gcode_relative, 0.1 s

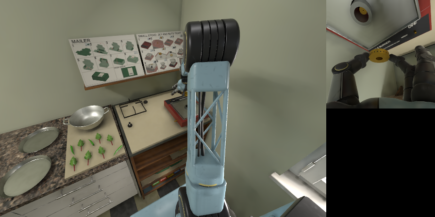R 721 -387 184, 39 -33 -86, 70 72 4, 50, tips 0 -42 176, 30 99 175, 0 31 177, -30 108 170. Camera 17 165 724, 70 -35 -63, -45 -89 0

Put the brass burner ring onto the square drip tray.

G91 G1 X-10.0 Y2.9 Z-4.9 A-0.2 B0.1 C-0.7 S34.6
